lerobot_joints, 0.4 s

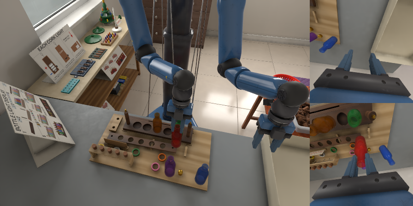R joints -44 20 88 -10 -97 41, 481 114 202, 26 1 -97, -1 100 1, 25. L joints 30 17 102 6 -108 -27, 507 432 242, 20 0 -98, 0 100 0, 50. Torso joints 774. Base. Camera 936 157 855, -65 -20 -74, -26 96 -3
{"right_j1.pos": -43.8, "right_j2.pos": 20.4, "right_j3.pos": 88.2, "right_j4.pos": -10.2, "right_j5.pos": -97.2, "right_j6.pos": 41.2, "right_grip.pos": 27, "left_j1.pos": 29.6, "left_j2.pos": 16.9, "left_j3.pos": 101.6, "left_j4.pos": 6.0, "left_j5.pos": -108.0, "left_j6.pos": -27.1, "left_grip.pos": 53, "t1.pos": 774.2, "forward.pos": 0.0, "left.pos": 0.0, "turn_left.pos": 0.0}

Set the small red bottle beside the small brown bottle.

{"right_j1.pos": -35.6, "right_j2.pos": 9.2, "right_j3.pos": 104.6, "right_j4.pos": -8.9, "right_j5.pos": -101.3, "right_j6.pos": 32.7, "right_grip.pos": 0, "left_j1.pos": 29.6, "left_j2.pos": 16.9, "left_j3.pos": 101.7, "left_j4.pos": 6.0, "left_j5.pos": -108.0, "left_j6.pos": -27.1, "left_grip.pos": 53, "t1.pos": 774.2, "forward.pos": 0.0, "left.pos": 0.2, "turn_left.pos": 0.0}
